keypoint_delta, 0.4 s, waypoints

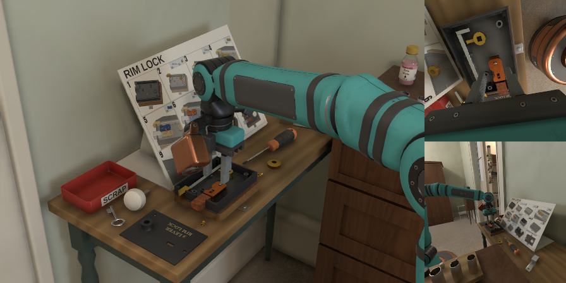R 14 648 985, 0 100 -1, 79 0 -61, 37. Base. Camera 725, 0 50 87, 100 -1 0

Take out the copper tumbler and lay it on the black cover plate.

R504526502502501500502500501 B500500500
